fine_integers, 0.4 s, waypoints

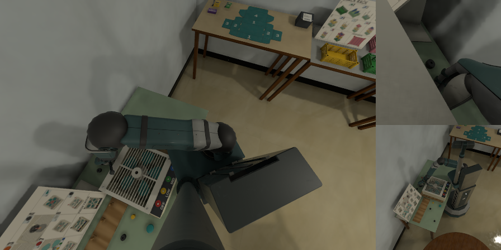R 236 582 755, 0 0 -100, 32 95 0, 20, tips 15 28 125, 24 62 126, 6 64 125. Base. Camera -8 152 1573, 34 -13 -93, -37 -93 0
23616,58192,75522,-5040,-30982,21,1988,1487,2802,12483,2402,6168,12568,625,6411,12548,0,0,0

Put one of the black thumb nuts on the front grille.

23617,58203,76287,-5040,-30983,20,240,1691,4143,12159,2293,5802,12362,625,5811,12348,7,0,-5
